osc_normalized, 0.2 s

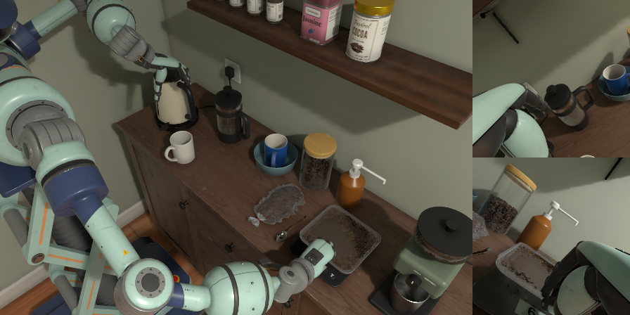R 471 -654 38, 48 2 -88, 88 1 48, 0, tips 15 42 123, 23 54 125, 6 55 124, -10 43 56. L 448 -66 315, 0 0 -100, -100 0 0, 96, tips 15 12 123, 21 -106 124, 4 -106 125, -13 -107 122. Camera -35 -908 950, 46 54 -70, 73 -68 -4

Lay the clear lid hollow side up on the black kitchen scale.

[-0.001, 0.004, -0.034, 0.003, 0.089, -0.003, 1.00, 0.000, 0.000, 0.000, 0.000, 0.000, 0.000, 0.000, 0.000, 0.000, 0.000, 0.000, 0.000, 0.000, 0.000, 0.000, 0.000, 0.000, 0.000, -1.00, 0.000, 0.000, 0.000, 0.000, 0.000, 0.000, 0.000, 0.000, 0.000, 0.000, 0.000, 0.000]
